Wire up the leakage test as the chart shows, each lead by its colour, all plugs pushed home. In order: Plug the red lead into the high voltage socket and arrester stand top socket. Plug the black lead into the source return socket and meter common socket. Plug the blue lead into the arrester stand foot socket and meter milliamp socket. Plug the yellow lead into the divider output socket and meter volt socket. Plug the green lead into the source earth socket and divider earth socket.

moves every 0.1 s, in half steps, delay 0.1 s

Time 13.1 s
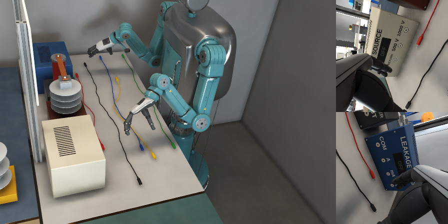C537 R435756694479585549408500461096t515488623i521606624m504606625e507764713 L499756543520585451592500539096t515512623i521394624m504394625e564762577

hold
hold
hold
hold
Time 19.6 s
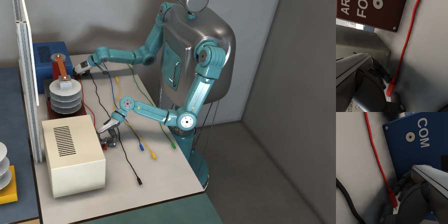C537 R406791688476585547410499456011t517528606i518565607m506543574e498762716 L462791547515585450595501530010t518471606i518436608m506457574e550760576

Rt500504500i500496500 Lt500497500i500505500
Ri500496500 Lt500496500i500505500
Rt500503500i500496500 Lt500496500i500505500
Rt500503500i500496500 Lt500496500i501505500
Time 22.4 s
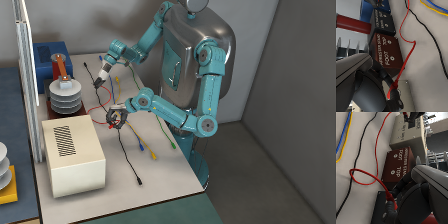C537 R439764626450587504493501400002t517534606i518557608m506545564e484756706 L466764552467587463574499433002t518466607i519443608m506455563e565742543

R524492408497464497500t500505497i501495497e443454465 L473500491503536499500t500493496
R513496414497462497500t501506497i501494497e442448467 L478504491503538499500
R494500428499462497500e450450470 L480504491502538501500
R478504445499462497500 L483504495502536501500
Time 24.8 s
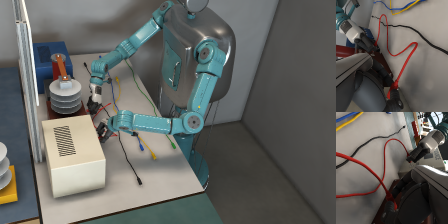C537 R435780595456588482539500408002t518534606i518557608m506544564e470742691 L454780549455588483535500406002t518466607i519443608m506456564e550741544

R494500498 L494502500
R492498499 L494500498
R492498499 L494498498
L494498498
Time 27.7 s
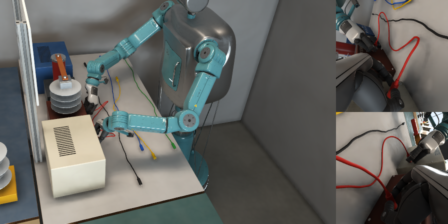C537 R431780593457588482539500408002t518534606i518557608m506545563e469740688 L450780548455588483535500406002t520466607i520444608m506455563e546740545

R513470505500502500500t500498500i500503500 L507484503500498500500t500502500i499497500
R526454511500512500500t500496500i500504500m500500501 L511474505500488500500t500504499i499496499
R539448516500522500500t499491501i499510499m500499505 L515470506498478499500t499509500i499490500m500501505
R556454526500528500500t499493501m500498507 L521464507498472499500t498507500i499490500m500500506
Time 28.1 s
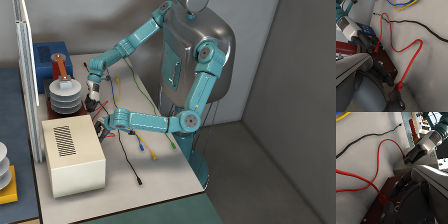C537 R434774594456588483535500407007t519532606i518561608m506545563e468740690 L451777548456588482538500408007t520469606i518440608m506455563e548740544

R566468539502530501500t499496500i499506500m500498508 L528462512500472500500t498503500i499493500m500500506
R549484564502530501500m500500506 L539462516499472502500m500500505
R519498588502528501500 L549468518499472502500m500501505
R492504601502528501500 L557482509500470500500
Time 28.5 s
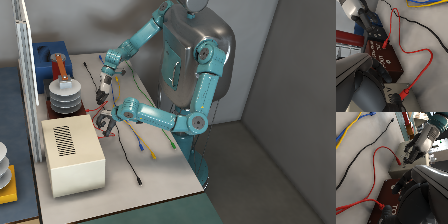C537 R445767603453588493515500401016t518525607i517569608m506543572e472746697 L457769550460588472556499417017t518475606i517431608m506455570e557740542

R477504601502528501500m500500501 L560496497500470500500
R469506600502528501500 L558502477500472500500
R467506599502530501500 L552504459498472499500
R465504598501530503500 L545504450498472499500
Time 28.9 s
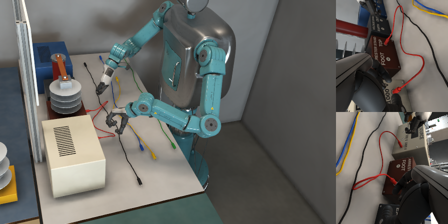C537 R442767625452588503495501400017t517525607i517569608m506544574e475750713 L470767549467587464573499431016t517475606i517431608m506456574e570740541

R463504597501530503500 L542504446498472499500
R463504597502528501500 L539504445497470501500
R465504598502528501500 L538504442497470501500m500500501
R465504598502530501500 L538504442500472500500
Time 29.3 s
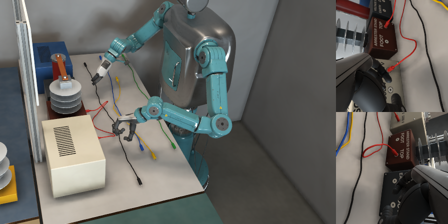C537 R435768643452587512476500403017t517525607i517569608m506544574e479749728 L478768539474587458584499446016t517475606i517431608m506456574e580737540

R463504597502530501500 L538504442500472500500
R463504597502528501500 L536504441498470499500e527502509
R465504598502528501500 L536504441498470499500e521504511
R466502596501530503500 L535506443498472499500
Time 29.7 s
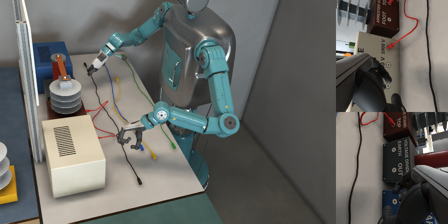C537 R428769665456587523456501410017t517525607i517569608m506544574e483746742 L487768527483587453594499465016t517475606i517431608m506456575e587736541

R466502596501530503500 L535506443497472501500
R463504597502528501500 L536508441497470501500
R463504597502528501500 L535510443498470499500
R463504597501530503500 L533514447498470499500
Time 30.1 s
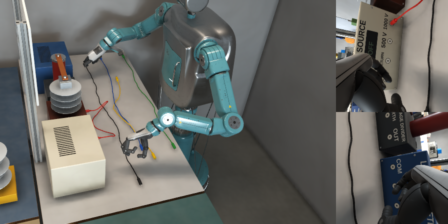C537 R420769688461586533436501423017t517525607i517569608m506544574e487740754 L495770512494586449599499488016t517475606i517431608m506456575e592737543

R466506596501530503500 L530516450498472499500
R467512594502528501500 L527520457498472499500
R470520587502528501500 L522524464498472499500
R474530572502530501500 L515530474497470501500
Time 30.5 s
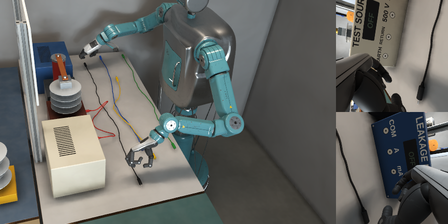C537 R413770706467586540423500436017t517525607i517569608m506544574e491735761 L502772503504586449600499506016t517475606i517431608m506456575e592739545

R478538556504530502500 L510532482497470501500
R489542532501528503500 L505530493498472499500
R496540514501526503500 L501526498498474499500
R499526502502516501500 L500516500498482499500
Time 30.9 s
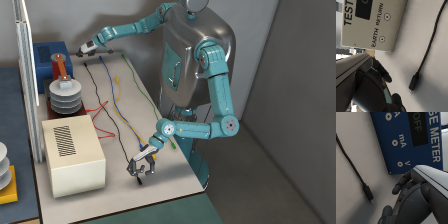C537 R408777721476585547411501454017t517525607i517569608m506544574e493738760 L505779498515585450596500528016t517475606i517431608m506456575e589745550

R500510500502506501500
hold
hold
hold
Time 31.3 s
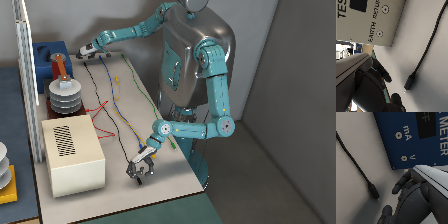C537 R408782722480585549407500463017t517525607i517569608m506544574e493741757 L505781498520585451593499537016t517475606i517431608m506456575e586748552

hold
hold
L501500498
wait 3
Re507516488
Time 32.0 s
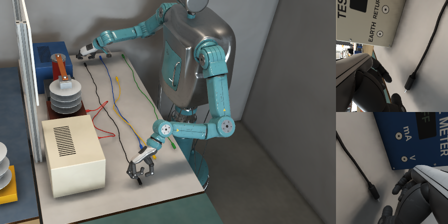C537 R408782722480585549407500463017t517525607i517569608m506544574e493741757 L506781498520585451593499537016t517475606i517431608m506456575e586748552

R499500497e520540467
Re530554450
Re533556442
Re531552437
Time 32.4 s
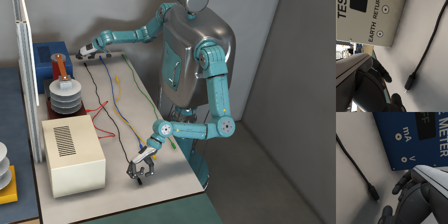C537 R408782721480585549407500463017t517525607i517569608m506544574e497748751 L506781498520585451593499537016t517475606i517431608m506456575e586748552

Re527548431
Re525542426
R500500500e521538420
Re518532416
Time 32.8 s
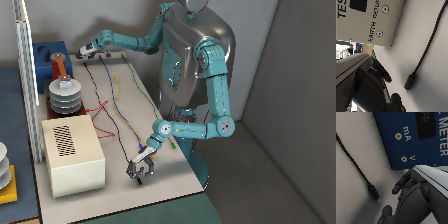C537 R408782722480585549407500463017t517525607i517569608m506544574e503758737 L506781498520585451593499537016t517475606i517431608m506456575e586748552

Re514526415
Re510516426
hold
hold
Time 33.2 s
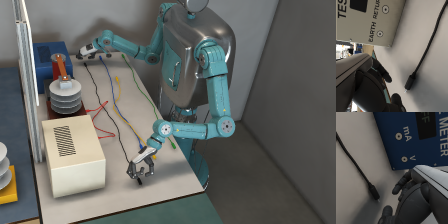C537 R408782722480585549407500463017t517525607i517569608m506544574e506763720 L506781498520585451593499537016t517475606i517431608m506456575e586748552

hold
R500500500
hold
R502506496 L498508504499494502500
R502516486500498500500e503500512 L495518511499484502500
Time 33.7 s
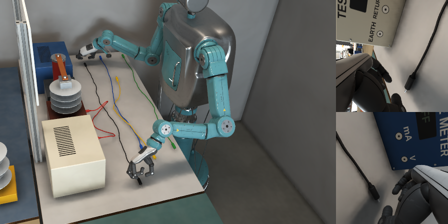C537 R408782722480585549407500463017t517525607i517569608m506544574e506763719 L506782498520585451593499537016t517475606i517431608m506456575e586748552

R503528482498496499500e507500518 L494528515500478500500
R502534486498496499500e507498518 L495532513500476500500
R502534490e506498516 L493532510500480500500
R500530494500498500500 L498530506
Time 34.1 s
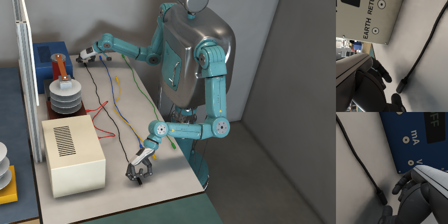C537 R409787719479585548408500461017t517525607i517569608m506544574e507763722 L505787500526585454587500550016t517475606i517431608m506456575e581752557

R501520498 L499522502
R501508498
hold
hold
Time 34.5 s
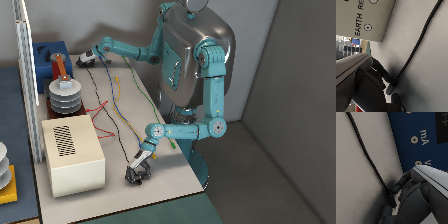C537 R409791718479585548408500460017t517525607i517569608m506544574e508763723 L504791501528585455584500554016t517475606i517431608m506456575e579754559

Rt500503500i500497500 L499502502t500497500i500503500
R501500498t500505500i500495500 Lt500495500i501505500
hold
Ri500495500 Li501505500
Ri500495500 L500500500i500505500
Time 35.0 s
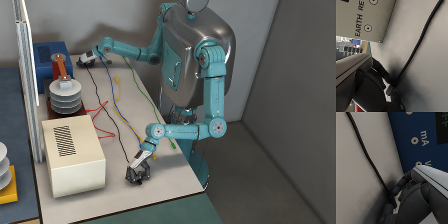C537 R409791718479585548408500460010t517529607i517565608m506544574e508763723 L504791501528585455584500554010t517471606i518435608m506456575e579754559

Rt500501500i500495500 Lt500499500i500505500
R500500500t501502500i501495500 Lt500498500i500505500
Rt501503500i501495500 Lt500497500i500505500
Rt500504500i501495500 Lt500497500i500505500
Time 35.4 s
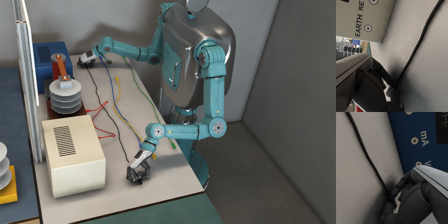C537 R409791718479585548408500460005t518531607i518560608m506544574e508763723 L504791501528585455584500554005t517469606i518440608m506456575e579754559

Ri501495500 Lt500497500i500505500
Rt500500499i500499499 Lt500500499i500501499
Rt500502498i500497498m500500499 Lt501497498i501503498m500500498
R500500500t501505496i501495496m500500497 L500500500t501495497i501505496m500500497
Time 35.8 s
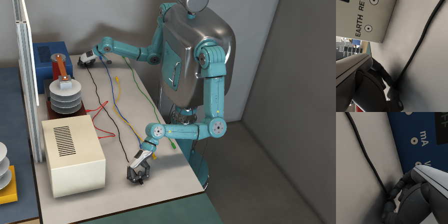C537 R409791718479585548408500460003t518532607i519557608m506544574e508763723 L504791501528585455584500554003t517468606i518442608m506456574e579754559

R500490500t501504498i501497498 L500492500t501497498i501503498m500500497
R500480500500496500500m500500497 L500484500499504502500t500498500m500500497
R500470500500484500500t500502499i500496499m500500497 L500478500500518500500m500500497
R501466498501472498500m500500497 L500476500502532501500i500504499m500500497
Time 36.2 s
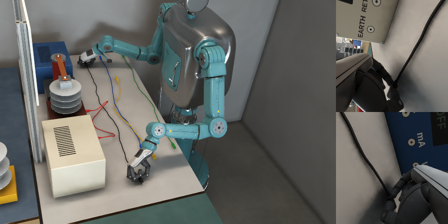C537 R409788717478585548409500458002t518534606i519557608m506544570e508763723 L504789501527585454586501551002t518466606i519442608m506456571e580754559

R500460494501466498500m500500497 L499470502502540501500m500500497
R503456488498464499500m500500497 L498466504503540499500m500500497
R507454479498464499500i501496498 L496462505503540499500i501504498m500500497
R509456469499464497500m500501498 L492458508502540501500t499498499m500500497
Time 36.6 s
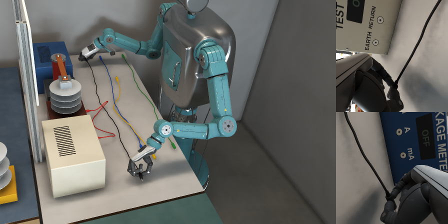C537 R409779715467585541422501437002t518534606i518557608m506544567e506760733 L503782501514585450597499526002t518466606i518443608m506456567e588747552

R513458458499466497500t500503499m500501498 L486456512502540501500
R515462450498466499500 L482456516503540499500t500497498i501505497
R516470446498466499500t499502499 L478460521503540499500i501504497m500499499
R517476444499466497500 L474464526502540501500t500497498i501505497
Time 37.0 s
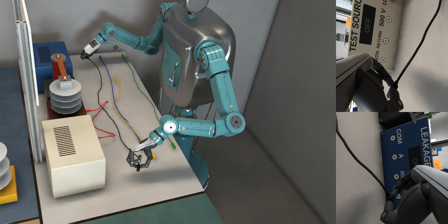C537 R412771706459586531441501419002t518534607i519557608m506545564e503757739 L500773504499586449600499496002t518466606i519443608m506456564e593737543

R518480442499464497500e480492502 L468470530502540501500t500496498m500499499
R519484441499464497500 L464474533503540499500i501506497m500500499
R518486438498466499500m500500501 L464480535503540499500t500495497i501507496e480476476
R517488440498466499500 L462484534502540501500t500494497
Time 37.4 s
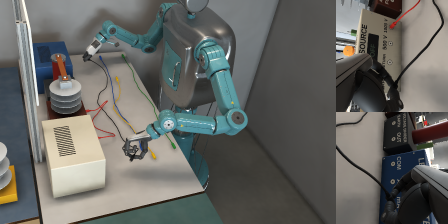C537 R415767693454586520463501407002t518534606i519557608m506545564e499755740 L492767511485586452594499467002t518466606i519443608m506455563e593727537

R515488439499464497500t500502499 L461486531502538501500t500495497
R513488438499464497500 L461486525502540501500t500495498
R508490440499466497500 L462492519503540499500t500497499i501505498
R504492443499466497500 L461494514503540499500
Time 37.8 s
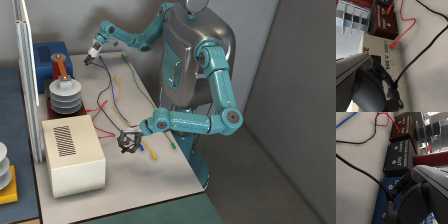C537 R418764679451587507489501401002t518534607i519557608m506545565e493753739 L484764517471587459581499442002t518466606i519443608m507455563e586725533

R498494447498466499500e467490475 L461496510501540498500i501505497
R492498453498464499500e465490474 L464498504500540500500t500496498i501506496
R484500461499464497500 L468502499502540501500t500495497
R481502468499466497500t501503498i501495497m500500499 L472504495502540501500t499494497i501507496
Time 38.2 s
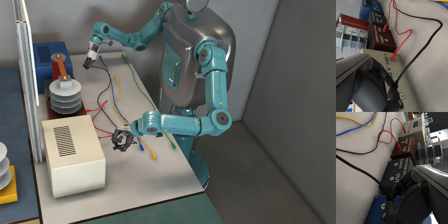C537 R417763668452587494514501401002t518534607i519557608m506545565e485751734 L475763519462587470561499421002t518466606i519443608m507455563e575727532

R477502477499466497500t501504498i501494497m500500498 L476504494500540500500t500494497
R478504484498470499500t500505497i501493496 L481502494501534498500
R481504490498482499500t500506497 L483502495501520498500
R485504494m500500499 L486502496t500496498i502506496
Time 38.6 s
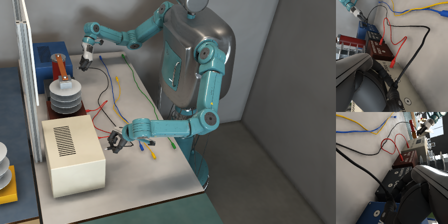C537 R413764663455588483536500407002t518534606i519557608m506545564e477747730 L470764519456588482538500408002t518466606i518443608m507455563e563728532

R493502497t500503498i501495497 Lt499498499i501504497
Rt500502499i501496498 Lm500500501
Rm500500501 Li500504498
Rm500500502 Lm500500502
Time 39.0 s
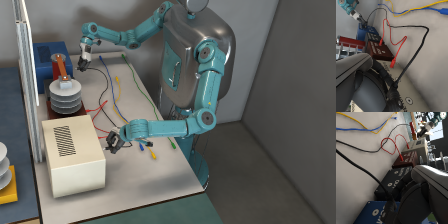C537 R412764662456588482537500407002t518534606i519557608m507545563e475746729 L469764518455588482537500407002t518466606i519443608m506455563e559728533

R498508499 L501510498
R494534498 L497536497
R493558495501500498500 L494560498
R493562495502498496500 L496562498500498500500
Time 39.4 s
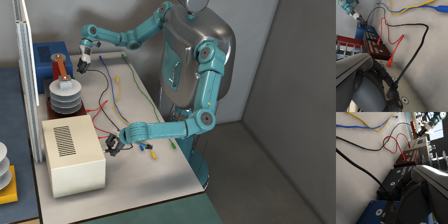C537 R411769662456588482537500407002t518534607i519557608m506545565e476747729 L469769518456588483537500407002t517466606i518443608m506455565e559729533

R495552496 L497552497
R497536497501500498500 L499536497
R496522498 L498522499
R494510498 L496510498
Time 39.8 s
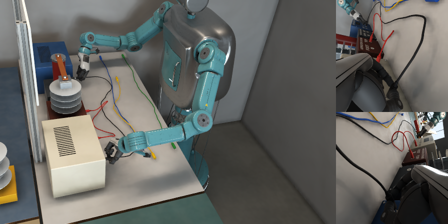C537 R410779661458589483538500407002t518534607i519557608m506545565e477748727 L468779518456588482538500407002t517466606i518443608m507455565e557732536

R494504498 L494502498
R493500495 L492500499
R493500495 L492502499
R493500495 L492502499
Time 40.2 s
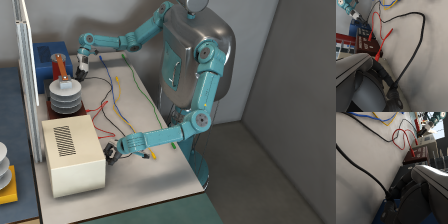C537 R409780660458589483538500407002t518534607i519557608m506545565e476748725 L467780517456588482538500408002t517466606i518443608m507455565e555733537

R495500496 L492500499
R494500498 L493498497
R492500499
Lt500498499i501505497
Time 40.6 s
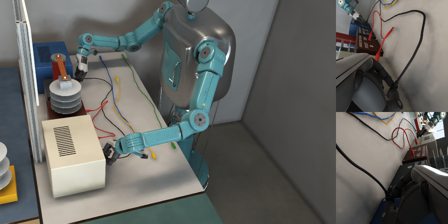C537 R408780660458589483538500407002t518534607i519557608m506545565e475748724 L466780517456588482538500407002t517466606i518443608m506455565e553732537

Ri500495497 L496500498m500500499
Rt499504498i501494497m500500499 Lt500497498i501506496
Lt500496498i501507496m500500498
Rt500508496i502491494 Lt501492496i502510494m500500499
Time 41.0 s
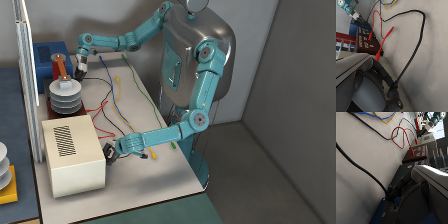C537 R407780660458589483538500407002t518534606i519557608m507545564e475748724 L465780517456588482538500407002t518466606i518443608m507455564e553732537

R496500498t501515492i503485490m500500501 Lt502485492i504516489m500500501
R494500498t501520488i504480486m500500501 L494500498t502480488i504520485m500500501
R488500497m500500499 L490500493i505520485m500500499
R482500497t501521487i504479485 L484500491t502479488i505521485m500500499
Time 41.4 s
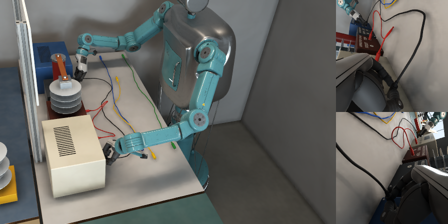C537 R407780660458589483538500407002t519534606i519557608m507545565e475748724 L465780517456588482538500407002t518466606i519443608m507455564e553732537

R480500496 L482500492
R480498496 L482498490
R479498498 L483500489
R481498499 L486500487
